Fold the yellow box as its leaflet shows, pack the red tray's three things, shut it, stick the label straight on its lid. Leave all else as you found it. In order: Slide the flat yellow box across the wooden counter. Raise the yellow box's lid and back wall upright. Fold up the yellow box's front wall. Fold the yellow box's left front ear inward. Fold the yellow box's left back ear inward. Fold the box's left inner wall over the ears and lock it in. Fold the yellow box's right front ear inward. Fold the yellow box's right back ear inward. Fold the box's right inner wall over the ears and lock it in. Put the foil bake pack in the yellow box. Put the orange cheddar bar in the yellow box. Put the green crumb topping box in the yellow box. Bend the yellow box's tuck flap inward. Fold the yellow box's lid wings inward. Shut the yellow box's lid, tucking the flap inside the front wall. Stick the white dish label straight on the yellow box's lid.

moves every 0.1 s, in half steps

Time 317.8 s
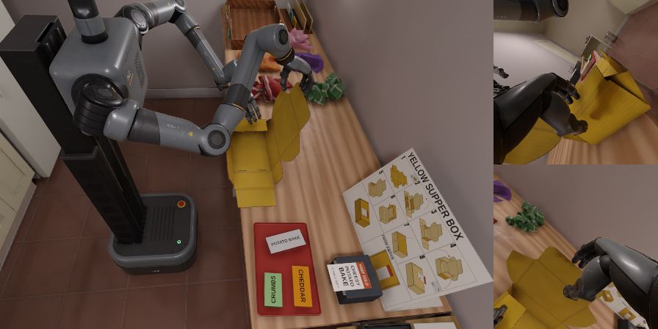C551 R557654464501600500598499520050t517513623i527580624m506580624r484580621e489649393 L520710482544583465489544589048t517485623i526422625m506421625r485421621e436635562

R547510515500522497500e513462512
R520506504
hold
hold
hold
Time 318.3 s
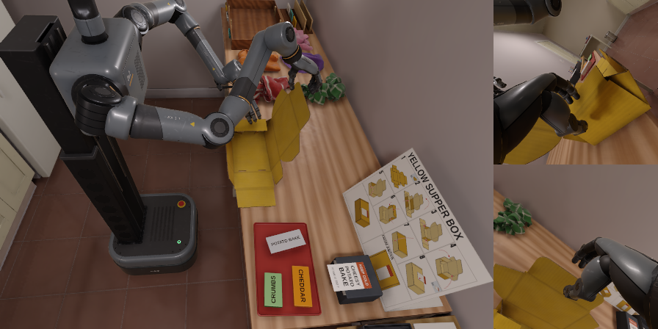C551 R563655466502600500599498510050t517513623i527580624m506580624r484580621e491644395 L520710482544583465489544589048t517485623i526422625m506421625r485421621e436636562

hold
R504504505 Li499514498
R508506506
R508506506
hold
hold
